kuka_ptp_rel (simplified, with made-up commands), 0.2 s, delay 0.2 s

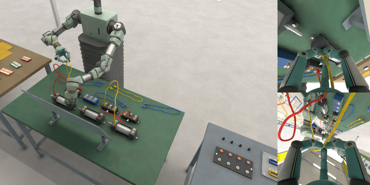R joints 43 42 -45 130 -126 55 76, 450 -15 282, 34 88 -34, -93 37 0, 6, tips 0 -11 132, 9 6 132, -9 6 132. L joints 61 10 -33 45 84 -110 -143, 660 137 79, 7 -29 -96, 96 -24 14, 8, tips 0 7 144, 4 -7 142, -20 -4 146. Torso joints 436. Base. Camera 1329 1013 1234, -64 -28 -71, -46 89 6

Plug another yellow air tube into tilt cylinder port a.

R: PTP_REL {A1 -0.03, A2 0.03, A3 0.02, A4 0.16, A5 -0.13, A6 0.04, A7 0.13}
R: GRIP(0.0)
L: PTP_REL {A1 -0.39, A2 0.40, A3 0.05, A4 1.33, A5 0.46, A6 -0.77, A7 0.91}
L: GRIP(22.9)
